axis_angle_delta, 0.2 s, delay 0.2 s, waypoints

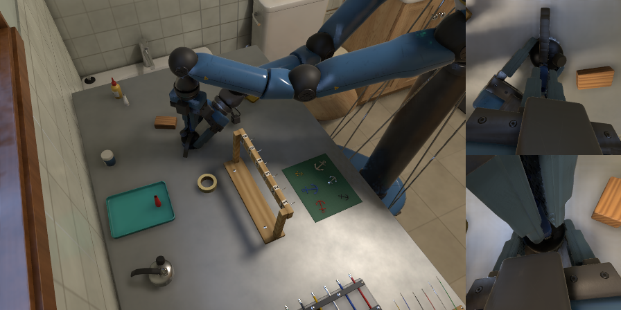R 727 223 20, 67 47 -58, 57 -82 0, 59. L 726 216 83, 0 1 -100, 93 -37 0, 12. Base. Camera 602 886 831, 0 -59 -81, -100 -2 2

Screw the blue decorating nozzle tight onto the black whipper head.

right position: 0.0 0.0 0.0; rotation: 0.00 0.30 -0.95 0.4; gripper: 4.9
left position: 0.0 -0.1 0.1; rotation: -0.01 0.00 -1.00 49.8; gripper: 0.0
base: 0.0 0.0 0.0
